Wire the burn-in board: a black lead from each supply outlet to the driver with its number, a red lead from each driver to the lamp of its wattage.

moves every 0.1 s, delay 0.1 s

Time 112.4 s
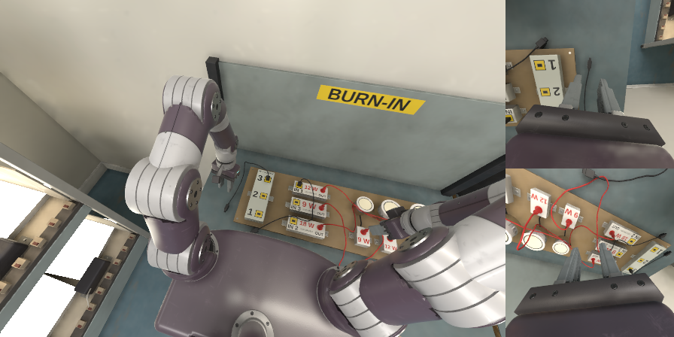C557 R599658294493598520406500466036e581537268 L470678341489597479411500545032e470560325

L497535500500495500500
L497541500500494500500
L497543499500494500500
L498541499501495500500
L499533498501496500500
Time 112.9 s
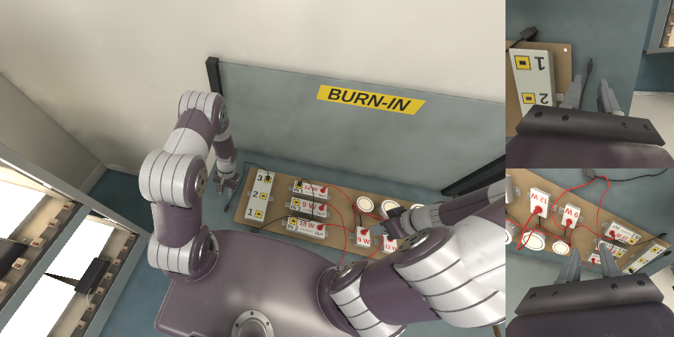C557 R599658294493598520406500466036e581537268 L469699340491597476407500536032e470578335

L499524498
L499513499
hold
hold
hold
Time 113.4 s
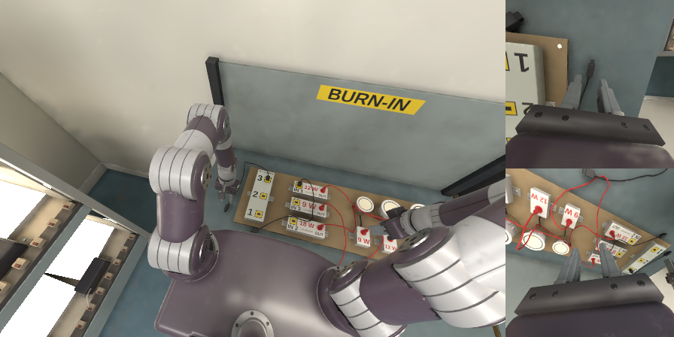C557 R598658294493598520406500466036e581537268 L468708340492597477406500533032e470584337

hold
L498503497494501502496
L497506493488502504500
L497508492486502505500
L497509493486502506500
L497509493486502506500
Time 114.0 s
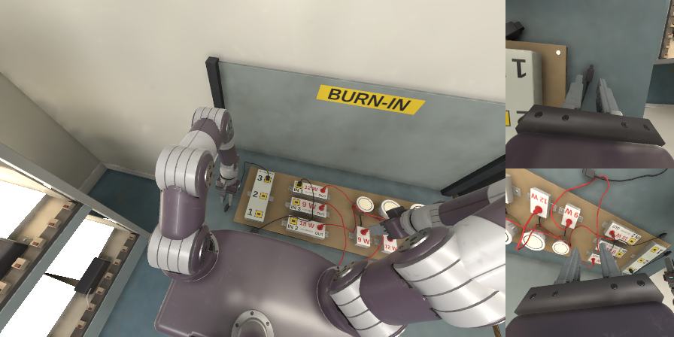C557 R598658294493598520406500466036e581537268 L467710338485591461407500536028e473593341

L497510493487502505500
L498512495491502504500
L498513497494501502500
L499510499
L499507499
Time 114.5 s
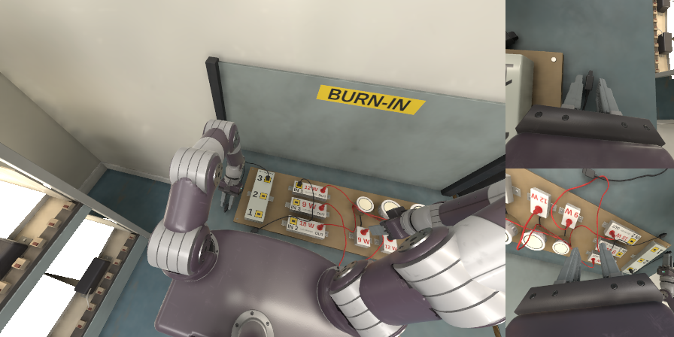C557 R598658294493598520406500466036e581537268 L466717335477581445408500538028e475606344

hold
hold
L500501499501501500472
hold
L499501499500500500500
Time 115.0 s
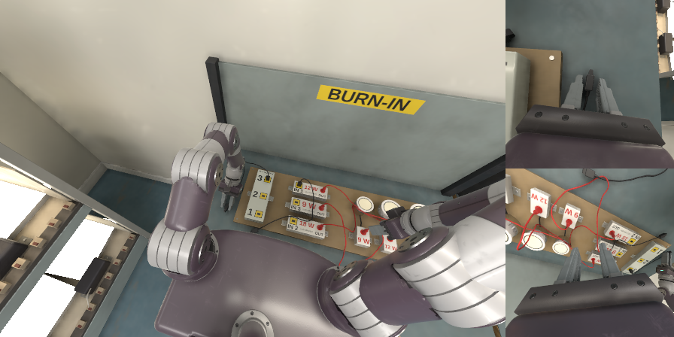C557 R598658294493598520406500466036e581537268 L467718336477581446408500539013e475606344

hold
hold
hold
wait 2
L499498499
L499486499
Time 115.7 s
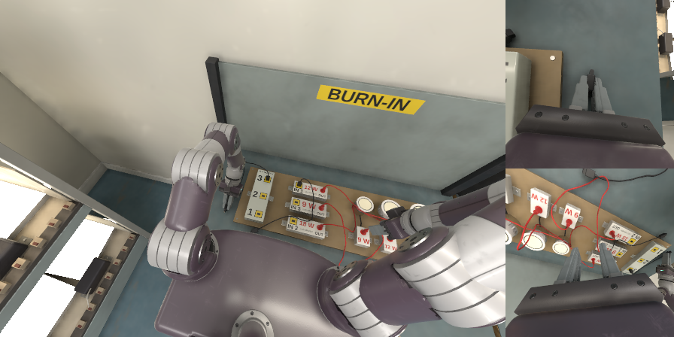C557 R598658294493598520406500466036e581537268 L467718336477581446408500539013e475606344

L501472500502502500500
L505466502508508498500
L509466503513513497500
L513468503515516495500
L518470504516518493500
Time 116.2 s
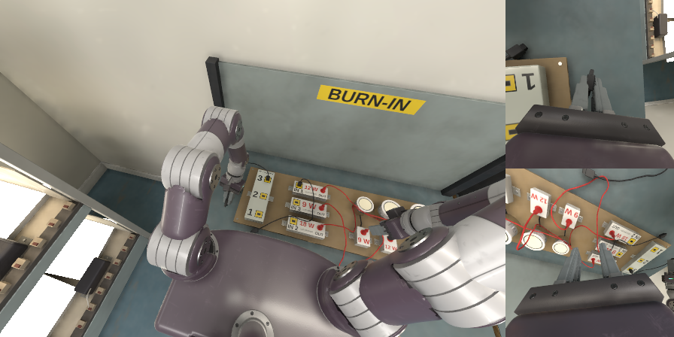C557 R598658294493598519406500466036e581537268 L470701337474590466416496554013e479583337

L524473505516518492500
L529477504515518491500
L534482504513518489500
L537487503512519487500
L538491503511519486500
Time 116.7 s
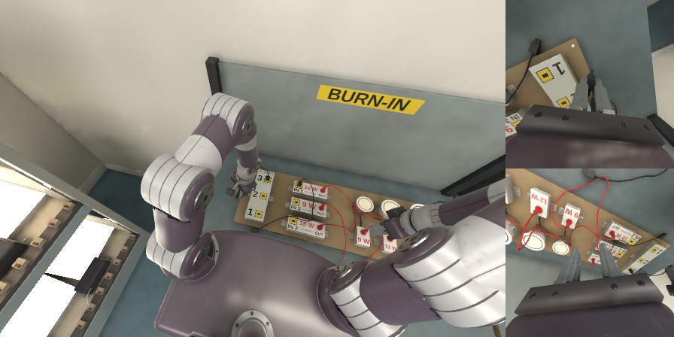C557 R598658294493598519406500466036e581537268 L488690340486599501439491579013e486567321

L539493503510518485500
L540496502509518484500
L541498501508519482500
L541499500506519482500
L541499500505518482500
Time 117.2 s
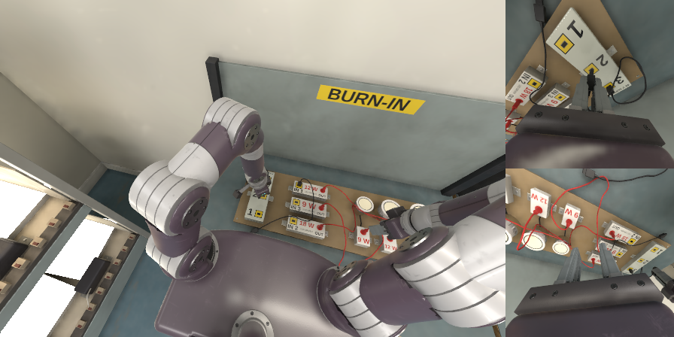C557 R598658294493598520406500466036e581537268 L510688341519597516467491594013e489565316

L541499500503518481500
L540498500502519481500
L539498498500518481500
L539498498499518480500
L538500498497518480500
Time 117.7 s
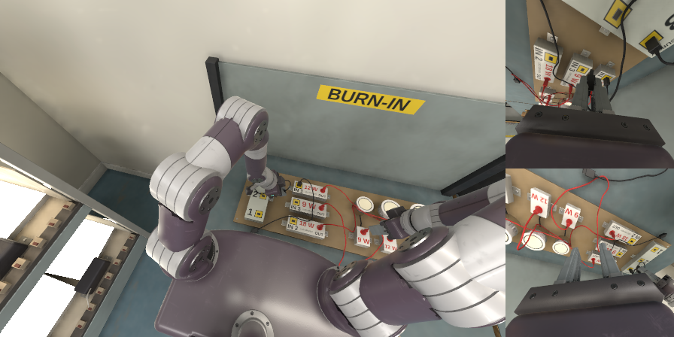C557 R598658294493598520406500466036e581537268 L533687340555583505499495600013e492571324

L535503497496517481500
L526511497495516482500
L517519498495514485500
L508524499496508490500
L502524500499503495500
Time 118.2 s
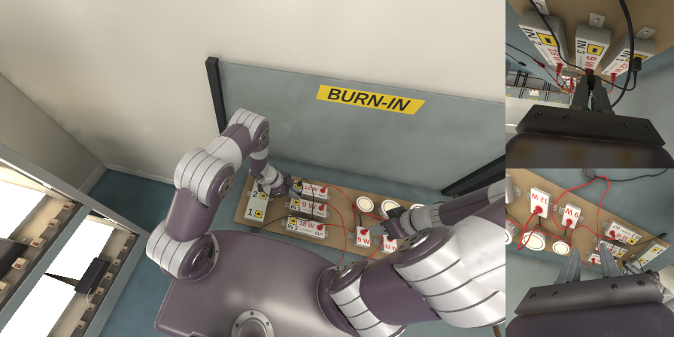C557 R598658294493598520406500466036e580537268 L547694338574564480525501597013e494590334

L499515501
hold
hold
hold
hold
hold
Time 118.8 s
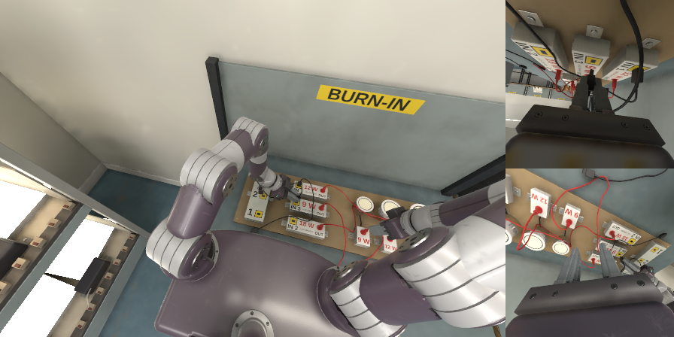C557 R598658294493598520406500466036e580537268 L547698338575563480526500597013e494595335

hold
L498499500
hold
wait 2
L502504499
L503509498
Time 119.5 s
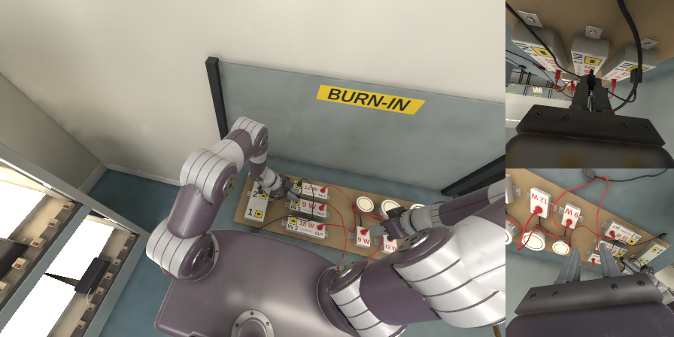C557 R598658294493598520406500466036e581537268 L547698338575563480526499597013e495596335

L502510498
L500508499500500500500
L499508499
L499507499
L499507499
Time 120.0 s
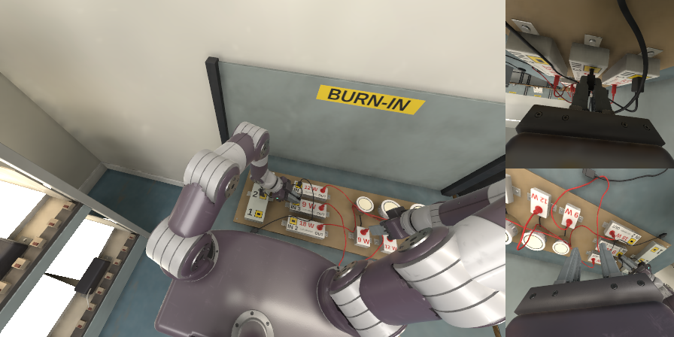C557 R599658294493598520406500466036e581537268 L548703338576562480526500597013e495600336

hold
hold
hold
L500506499
L500509499
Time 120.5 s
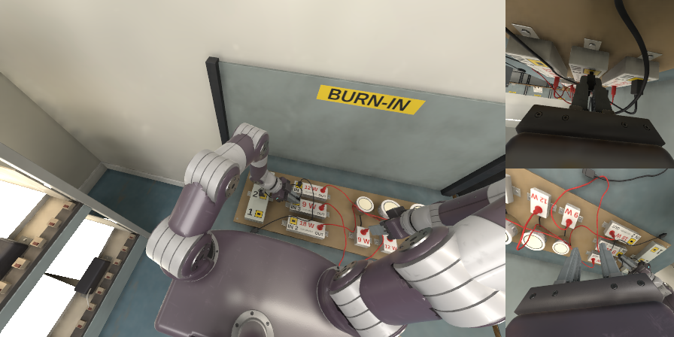C557 R599658294493598520406500466036e581537268 L548704338576562480526500597013e495601336

L499511499
L499512499
L499510498
hold
hold
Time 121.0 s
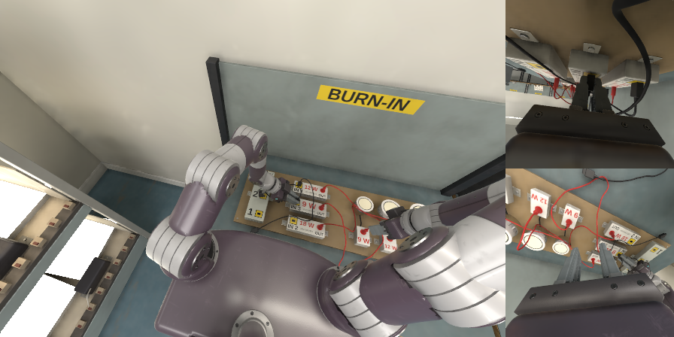C557 R599658294493598520406500466036e581537269 L548705339577560480526499597013e495603337

L500507499
L500504499
L500501499
L500498499
hold
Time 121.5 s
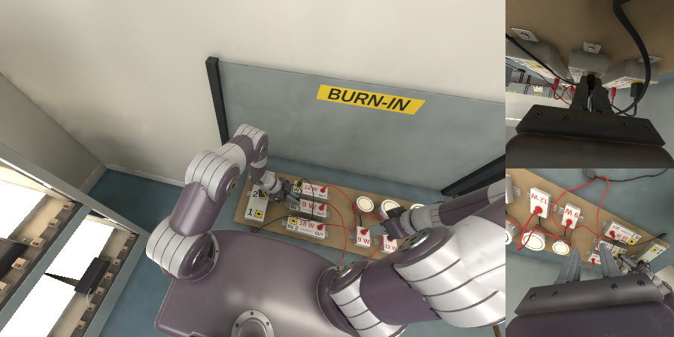C557 R598658294493598519406500466036e580537268 L548705338575563480526500597013e495601336

L500498499
hold
hold
R502503499497495499496 L500498499500500500523
R505507499494489497500
R508510500492484495500
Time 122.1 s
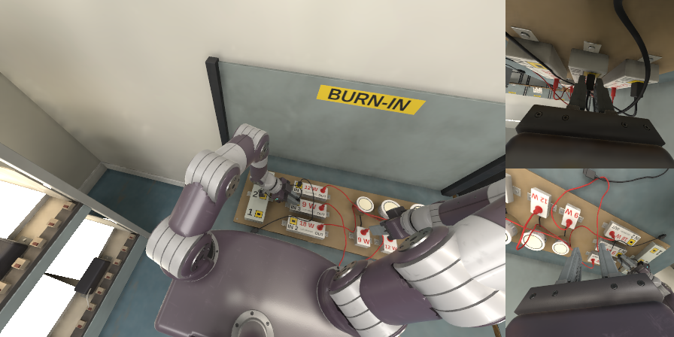C557 R599658294493598518407500463032e581537269 L548705338575563480526500597034e496601335

R509512500490481494500 L498497500
R510514500489479492500 L491488502
R511514500489477491500 L483480503501499500500
R512513500490477490500 L479477504507494502500
R513512500491478489500 L477478506513488504500
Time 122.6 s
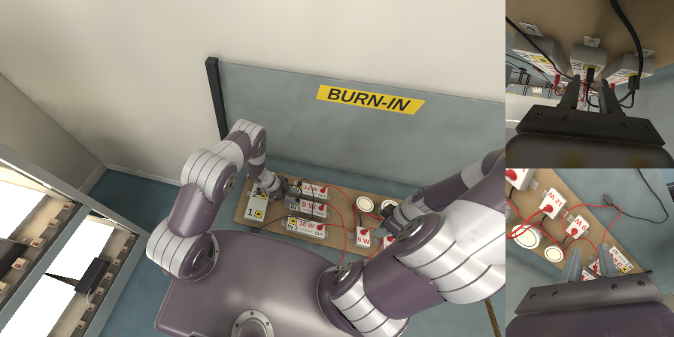C557 R604666295502600498427500432032e585543279 L544700339575563481525499597036e492596336

R514512502493478488500 L473480506515486507500
R514512503494478488500 L470482506515485509500
R514511504494478487500 L466484509514484511500
R513510505495479487500 L463486512513483513500
R510508504497482489500 L461486514511483515500
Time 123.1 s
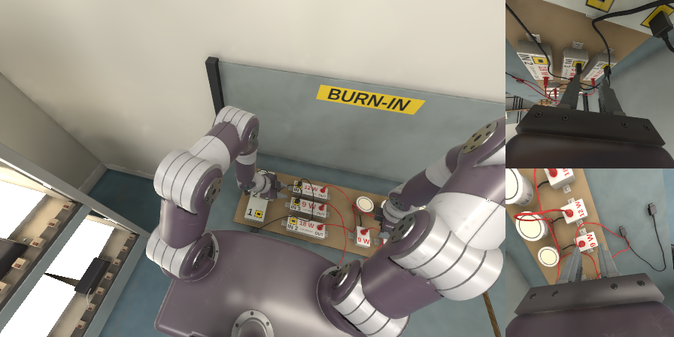C557 R613674297528595489465500406032e583553288 L527689344563574522499473596036e486576324

R508506503499486492500 L459486514509483516500
R504503501500492495500 L457485511505483517500
L454484507502482518500
L450484502499482518500
L446483498496482517500
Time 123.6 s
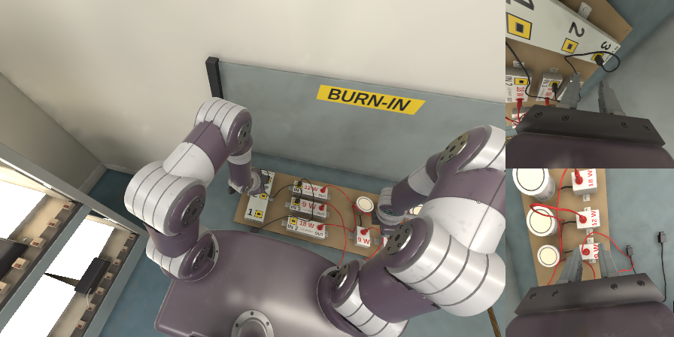C557 R616677298538592493481500402032e582556288 L504680350528585545480459589036e482561314

Re492504490 L444481494492482514500e494486495
L441480490488482512500e480472497
L440480486485483507500
L442480484485484502500
L442481481486486498500
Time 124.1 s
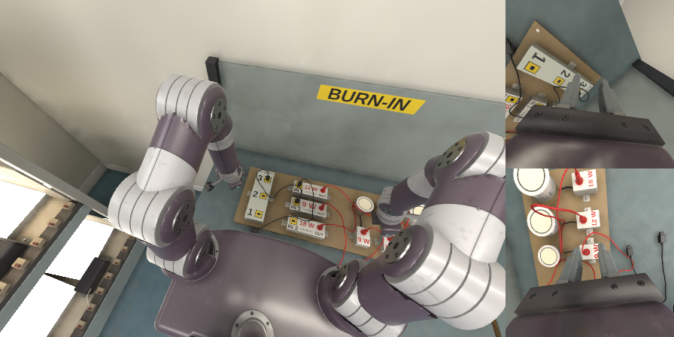C557 R616676298539592493481501402032e580557286 L477671347499594533462469587036e472549311

L444482480488487495500
L447482480491488491500
L452483482493490489500e463492479
L460485487496492489500e470495486
L469489493499494490500e477498491
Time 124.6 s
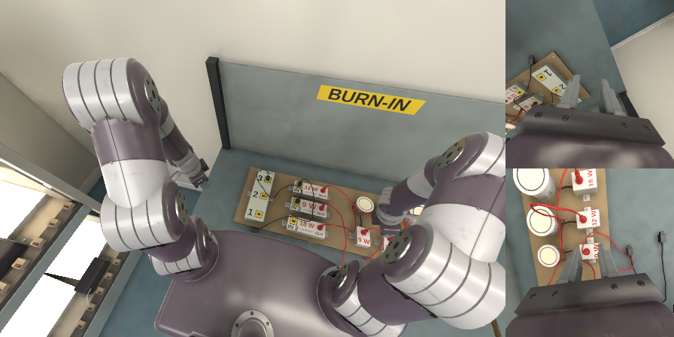C557 R616677298538592493481500402032e580557286 L447660337510599513439495579036e448539302

L483494497500496495500
hold
hold
hold
hold
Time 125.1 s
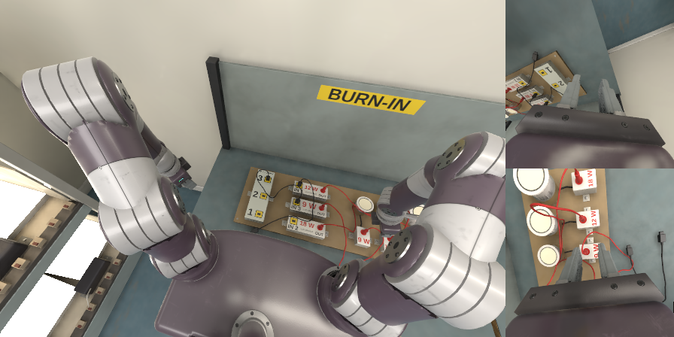C557 R616677298539592493481500402032e580557286 L441657336516598514435500576036e445539300

hold
hold
L500500498
hold
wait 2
B496501500
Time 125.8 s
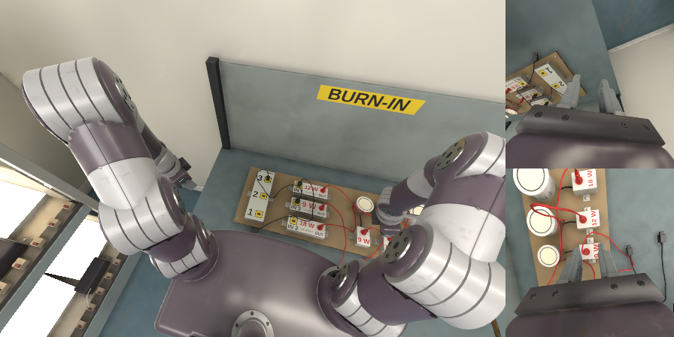C557 R616677298539592493481500402032e580557286 L441657336516598514435500576036e445539300

B485505500
B470509500
L497498495500500499500 B458513500
L496498494 B451515501
B450516501
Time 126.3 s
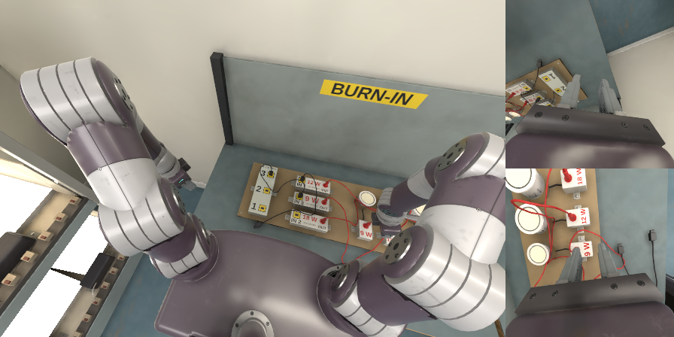C557 R615677297538592493481500402032e577557281 L440657334516598513435500576036e442538296

B455514500
B466510500
B480506500
hold
hold
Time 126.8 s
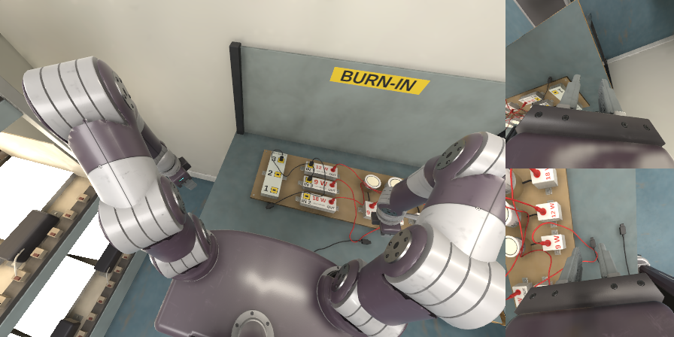C557 R616676299539592494481501402032e582557288 L441657337516598514435500576036e446539303

hold
hold
hold
hold
hold
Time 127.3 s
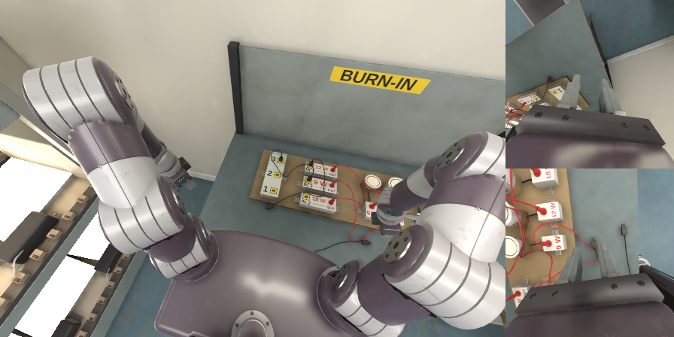C557 R616677298539592493481500402032e580557286 L441657336516598513435500576036e445539300

hold
R499512500500499500500
R497524499500498500500
R496534499500498500500
R495540499500497500500
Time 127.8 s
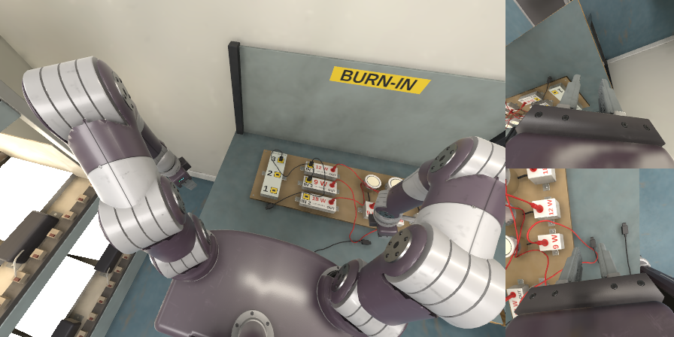C557 R615684298539592493483500401032e581566288 L441657336516598513435500576036e445539300

R495542499500497500500
R496540499500497500500
R498533499
R498525500501498500500
R499513500501499500500
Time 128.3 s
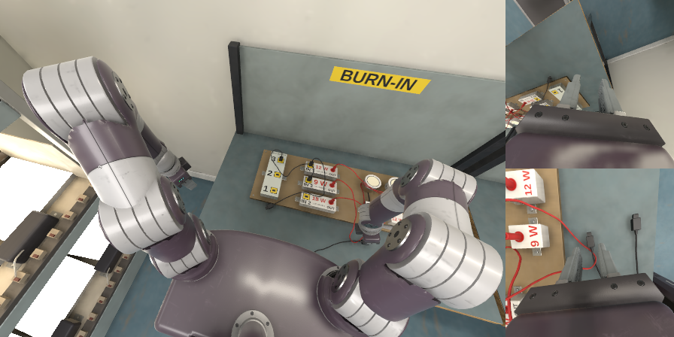C557 R613704297539592494487499401032e583582291 L441657336516598513435500576036e445539300

R499503499
hold
hold
R507503498500501502494
R513507496501501504500
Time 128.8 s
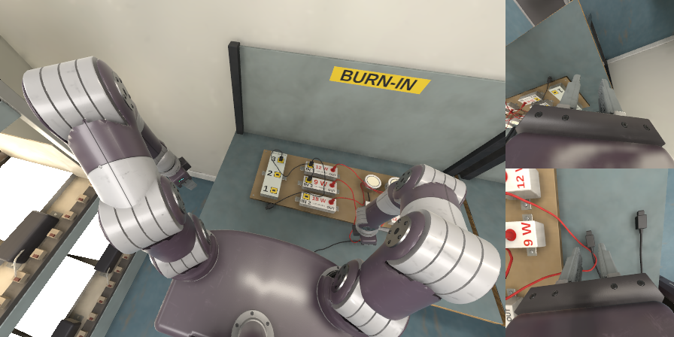C557 R613707297538592495487500401032e585586291 L441657336516598513435500576036e445539300

R516510496501501505500
R516513496501500506500
R514515498501500506500
R510514499501500505500
R505512499501500503500
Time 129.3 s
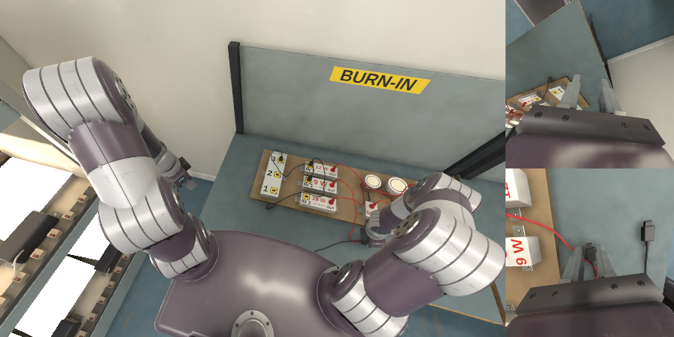C557 R621715296528596496486500401026e595592289 L441657336516598513435500576036e445539300

R502510499500500502500
R500507499500500501500
R499504499
R496502500
R493500500
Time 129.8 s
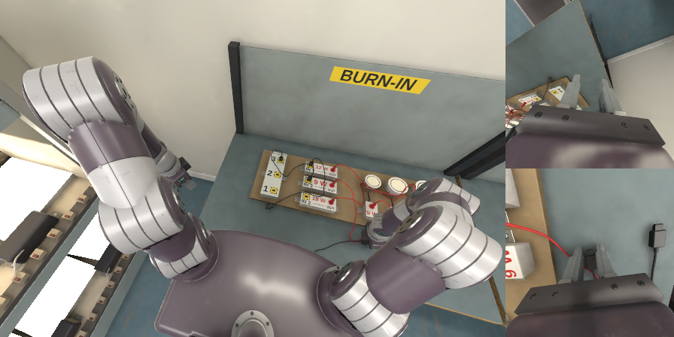C557 R622719296525597496486499401026e596595289 L441657336516598513435500576036e445539300

R492499500500500499500
R491499501500500497500
R492498501500500494500
R493498500499500490500
R496498500498500486500
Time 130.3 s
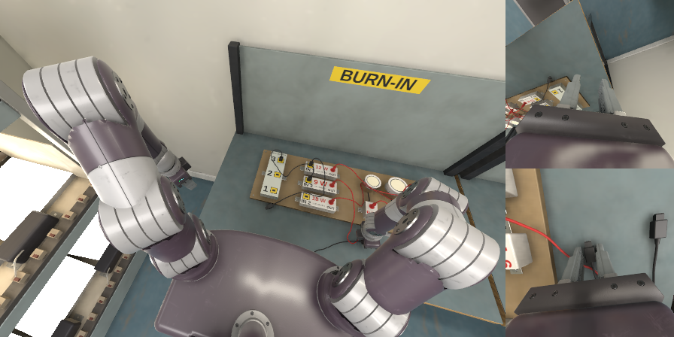C557 R618719296532595495486500401026e589597290 L441657336516598513435500576036e445539300

R499497500498500484500
R500497499498500482500
R501497499497500482500
R500497499497500482500
R499498499498500483500
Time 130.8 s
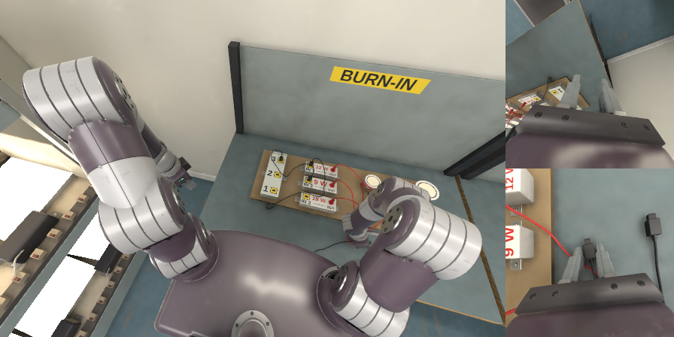C557 R618718297560579491486499401026e577604296 L441657336516598513435500576036e445539300

R499500500499500489500
R500501499
hold
hold
hold
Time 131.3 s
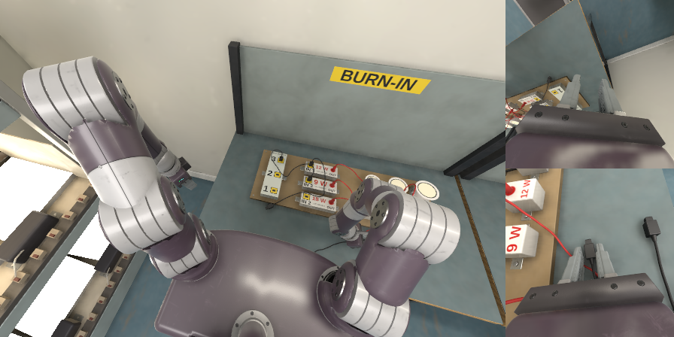C557 R617718296570571490486500401026e574608297 L441657336516598513435500576036e445539300

R500500499500500500474
hold
hold
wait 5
Re503500505
Re506499510
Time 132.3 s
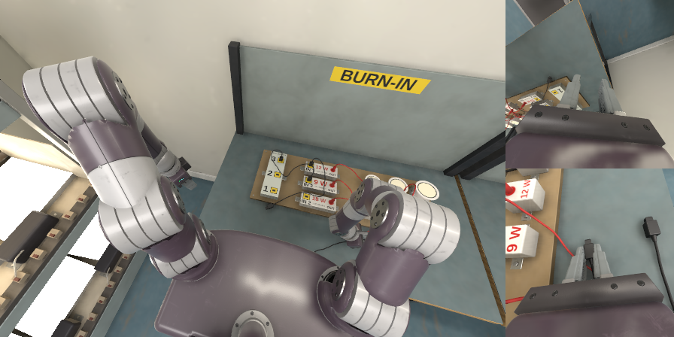C557 R617718296570570490486500401018e574608298 L441657336516598513435500576036e445539300

Re507500512
Re507500513
R500491500
R499477500
R497470499500507502500
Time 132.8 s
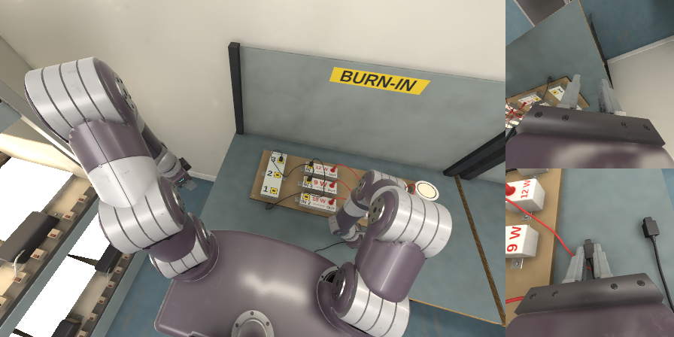C557 R617716296570571490486500401018e576604302 L441658336516598513435500576036e445539301

R495472498501517504500
R493475500501523505500
R491475502502525506500e504469513 Le500500499
R487475504503526507500
R484476505503527507500
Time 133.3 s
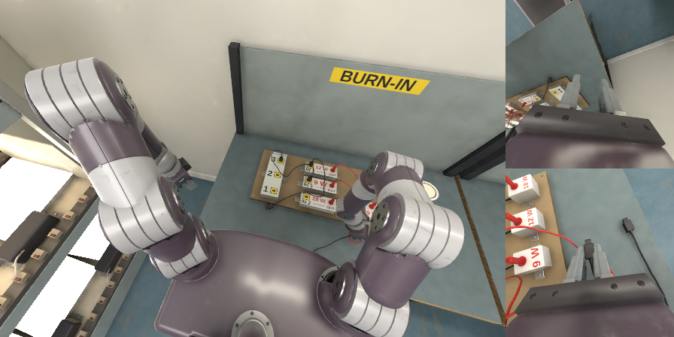C557 R614703297559576472457500410018e576590306 L441658336516598513435500576036e445539301

R481478508504526506500
R478480512505526506500
R474484515506526506500
R471488518507526506500
R470491521509525506500
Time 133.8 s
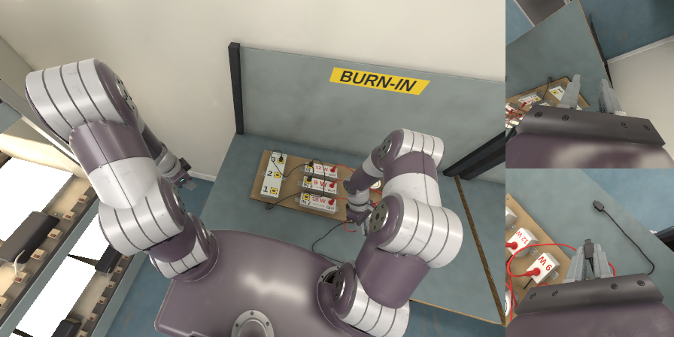C557 R602691304530585456417500444018e575575309 L441658336516598513435500576036e445539301

R469493522510525505500
R467496524511524505500
R466499526513524504500
R467500527516522503500
R468500528518520503500
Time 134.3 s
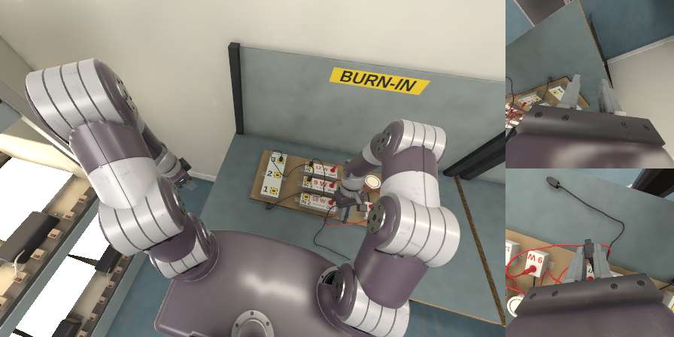C557 R586689315507593465402501482018e572571309 L441658336516598513435500576036e445539300

R469501528520518502500
R471501527523515500500
R475500526524512498500
R477499525525511498500
R480499523526508497500
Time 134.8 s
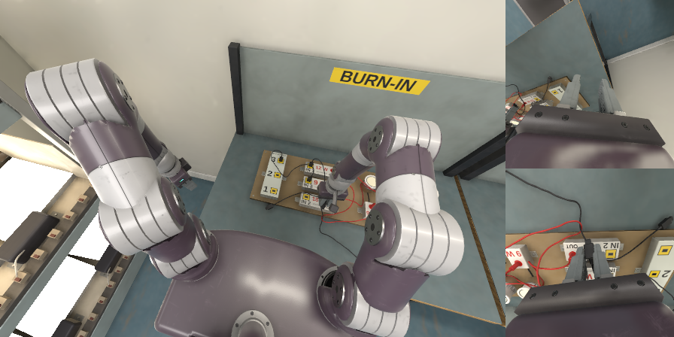C557 R569690332502600506401501515018e562566305 L441658336516598513435500576036e445539300

R483500522527506495500
R485504520526505494500
R490508516526504494500
R494509512526502494500
R497509508524501494500
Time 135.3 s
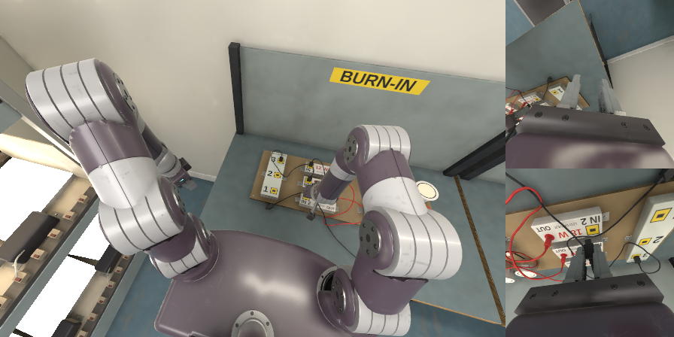C557 R562692343514585551403500526018e552576306 L441658336516598513435500576036e445539301

R498512504518501496500
R499518501510500498500
R499516500504500499500
hold
hold
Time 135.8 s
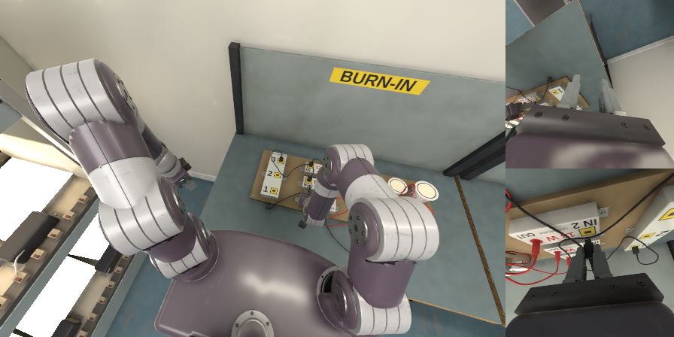C557 R560700344519571568404500527018e549589309 L441658336516598513435500576036e445539300

R501499498
hold
R500502500
R500505502
R500506502
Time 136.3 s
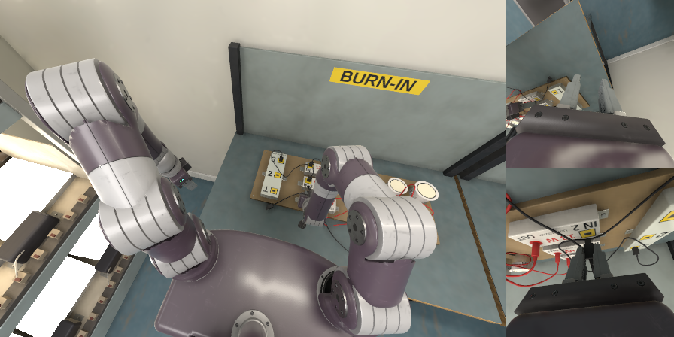C557 R560700345519571568404500527018e549590309 L441658336516598513435500576036e445539301

R501506500
R501507499
R500508498
R500506498
hold
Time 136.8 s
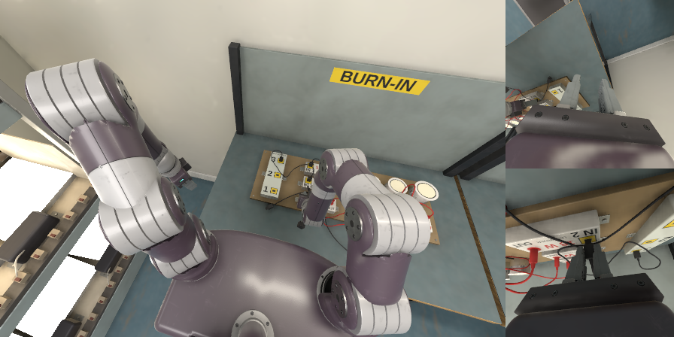C557 R560704346519571568404500527018e549594310 L441658336516598513435500576036e445539301

hold
hold
R501505499
R501509499
R501511499
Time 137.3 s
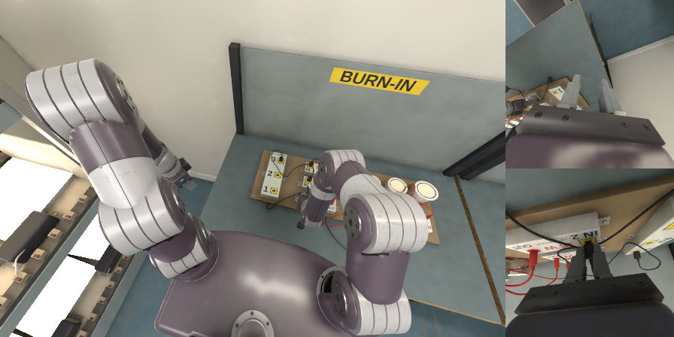C557 R561705346519570569404500527018e549595311 L441658336516598513435500576036e445539301

R501513499
R501513499
hold
hold
R501506499
R501503500
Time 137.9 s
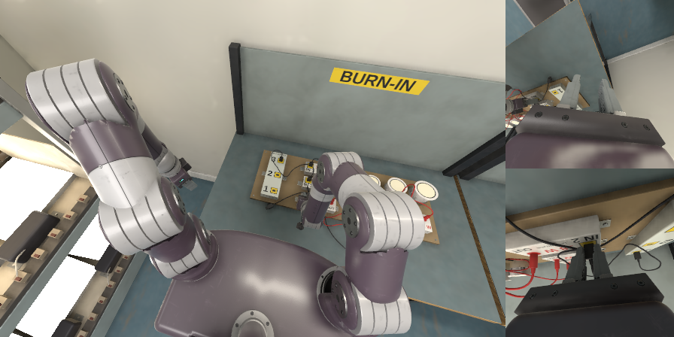C557 R561706346519569570404500527018e549597311 L441658336516598513435500576036e445539301

R501501500
R500498500
hold
hold
hold
R500501499
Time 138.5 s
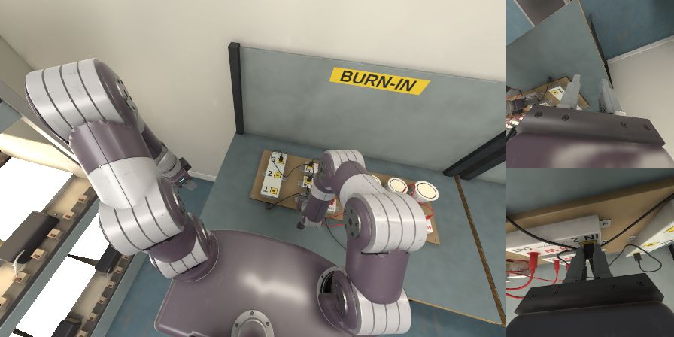C557 R560706345518571568404500526018e549595310 L441658336516598513435500576036e445539301

R500504498
R500507498500500500500
R500510497
hold
hold
